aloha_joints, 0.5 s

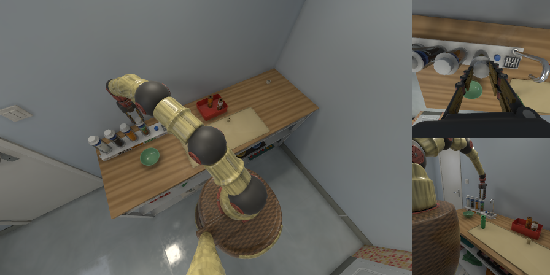R joints -21 53 17 52 0 58 -167, 763 279 223, 0 0 -100, 13 -99 0, 40. Torso joints 402. Base. Camera 39 165 1054, 41 -23 -88, -48 -88 1
[-0.363, 0.922, 0.295, 0.904, -0.002, 1.017, -2.911, 0.30, 0.402, 0.000, 0.000, 0.000]

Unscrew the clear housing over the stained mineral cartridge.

[-0.365, 0.918, 0.297, 0.907, -0.010, 1.010, -2.922, 0.39, 0.402, 0.000, 0.000, 0.000]
